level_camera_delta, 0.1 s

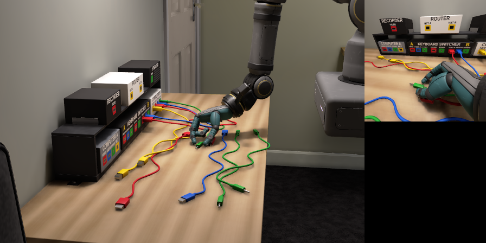R 41 393 1192, -28 69 -66, -92 0 39, 8, tips 13 25 105, 13 55 105, 5 36 62. Base. Camera 1165, 0 28 96, 100 1 0

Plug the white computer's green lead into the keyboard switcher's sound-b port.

R501503500500500500501t498500500i500501500m500500500 B500500500
